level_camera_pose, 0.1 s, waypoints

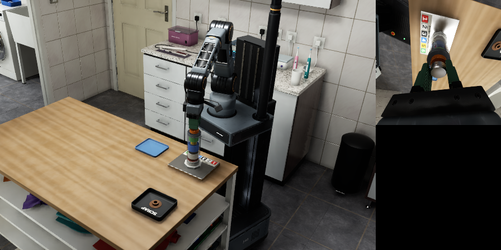R 49 778 1397, 1 100 1, -23 1 -97, 32. Base. Camera 1001, 1 49 87, 100 -3 0
R512695599501600501477501403032 B500500500

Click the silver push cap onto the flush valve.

R512695599501600501478501403000
